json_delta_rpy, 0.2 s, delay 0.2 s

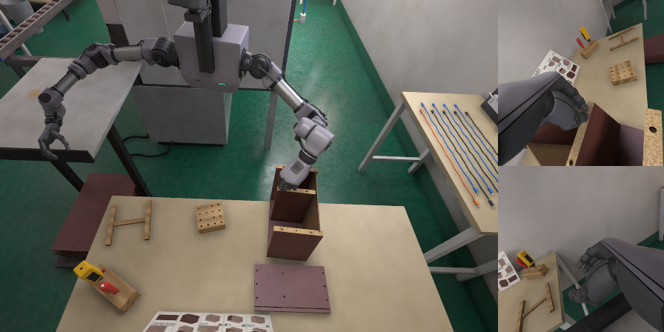R 501 -578 986, 41 77 -50, 88 -47 0, 42, tips 15 18 125, 23 76 126, 5 76 125, -13 76 122, -34 76 109. L 504 416 1064, 0 0 -100, -77 63 0, 1, tips 15 -39 124, 21 -55 125, 5 -56 125, -12 -43 56, -28 -41 51. Base. Camera 1047 360 1855, -60 -10 -79, -20 98 3

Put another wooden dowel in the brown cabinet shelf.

{"left": {"position": {"x": 1.2, "y": -1.0, "z": 10.2}, "grip": 0.17, "thumb": {"thumb_x": 0.0, "thumb_y": 3.3, "thumb_z": 0.1}, "index": {"index_x": 1.2, "index_y": -6.8, "index_z": -0.8}, "middle": {"middle_x": 0.0, "middle_y": -3.4, "middle_z": 0.1}, "ring": {"ring_x": -0.2, "ring_y": 0.4, "ring_z": 4.7}, "little": {"little_x": 0.8, "little_y": 2.1, "little_z": 5.0}}}
